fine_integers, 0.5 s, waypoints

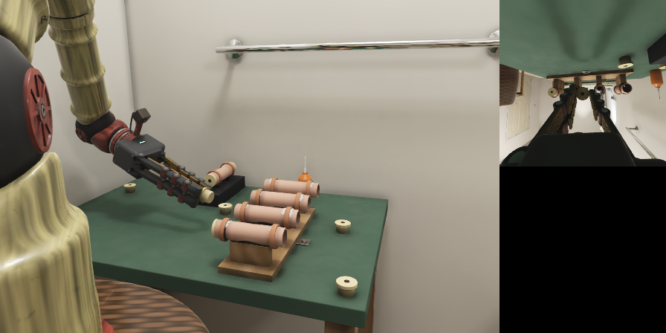R 561 -102 81, -46 -79 -40, 86 -51 1, 28. Camera -233 -183 336, 97 -3 -26, -4 -100 -2
56091,-10160,8097,19550,11133,-12761,2769

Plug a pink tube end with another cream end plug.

50553,-13423,6669,16797,11135,-13608,1978
